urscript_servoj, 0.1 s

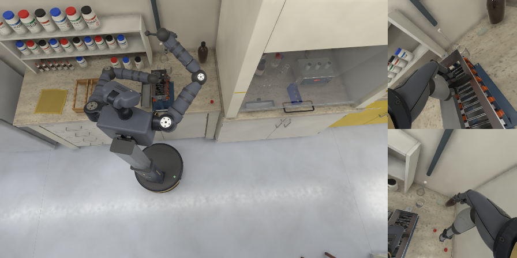R joints 107 28 -70 85 -109 98 -128, 599 -119 551, 0 0 -100, 100 0 0, 96, tips 15 -12 123, 21 106 124, 4 106 125, -13 107 122, -28 104 102. L joints 78 11 -90 103 43 -101 104, 503 -27 232, -1 2 -100, -96 -27 1, 9, tips 15 -33 124, 24 -58 125, 5 -58 125, -10 -43 55, -22 -42 51. Torso joints 910. Base. Camera -382 -475 1690, 35 7 -93, 18 -98 -1
servoj([1.8598, 0.4944, -1.2140, 1.4862, -1.9004, 1.7167, -2.2308]) # right
rq_move(0) # right
set_thumb([0.015, -0.012, 0.123]) # right
set_index([0.021, 0.106, 0.124]) # right
set_middle([0.004, 0.106, 0.125]) # right
set_ring([-0.013, 0.107, 0.122]) # right
set_little([-0.028, 0.104, 0.102]) # right
servoj([1.3618, 0.1881, -1.5782, 1.7920, 0.7474, -1.7668, 1.8085]) # left
rq_move(230) # left
set_thumb([0.015, -0.033, 0.124]) # left
set_index([0.024, -0.058, 0.125]) # left
set_middle([0.005, -0.058, 0.125]) # left
set_ring([-0.010, -0.043, 0.055]) # left
set_little([-0.022, -0.042, 0.051]) # left
set_torso([0.910])
set_base([0.000, 0.000, 0.0000])

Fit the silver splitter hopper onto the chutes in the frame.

servoj([1.8600, 0.4951, -1.2137, 1.4885, -1.9001, 1.7174, -2.2294]) # right
servoj([1.3579, 0.1872, -1.5787, 1.7908, 0.7449, -1.7685, 1.8128]) # left
rq_move(255) # left
set_thumb([0.016, -0.047, 0.120]) # left
set_index([0.023, -0.050, 0.123]) # left
set_middle([0.005, -0.052, 0.122]) # left
set_ring([-0.010, -0.042, 0.056]) # left
set_little([-0.022, -0.042, 0.050]) # left
set_base([0.000, 0.000, -0.0001])
